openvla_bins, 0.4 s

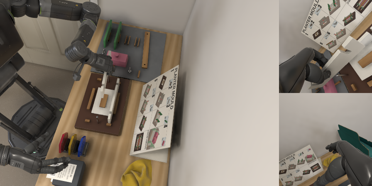R -276 181 749, 60 -25 76, 68 66 -32, 96, tips 15 -12 123, 21 106 124, 4 106 125, -13 107 122, -28 104 102. L -166 -107 1119, -3 15 99, -98 -18 0, 8, tips 15 -36 124, 24 -59 125, 6 -58 126, -10 -43 55, -22 -42 51. Base. Camera 1151, 10 -48 -87

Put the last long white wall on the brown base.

127 129 128 128 128 128 255 128 128 128 128 128 128 128 128 128 128 128 128 128 128 128 87 173 113 128 126 128 0 128 128 128 128 128 128 128 128 128 128 128 128 128 128 128 128 128 128
